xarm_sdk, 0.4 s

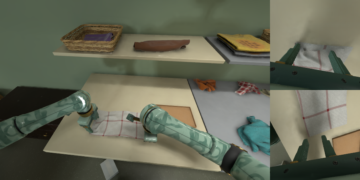R 353 -34 900, 21 1 -98, 98 0 21, 36. L 393 270 841, 0 -1 -100, 100 -3 0, 79. Base. Head 6 46. Camera 136 8 1406, 69 7 -72, 10 -99 0
right.set_servo_cartesian([352.5, -34.0, 900.2, 168.1, -0.4, 90.2])
right.set_gripper_position(278)
left.set_servo_cartesian([393.4, 269.6, 841.3, -180.0, 0.6, 88.1])
left.set_gripper_position(609)
base.move(0.0, 0.0, 0.0)
head.move(5.8, 45.8)

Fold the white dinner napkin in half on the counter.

right.set_servo_cartesian([352.4, -33.9, 900.3, 168.1, -0.4, 90.2])
left.set_servo_cartesian([393.3, 269.6, 831.4, -180.2, 0.6, 88.1])
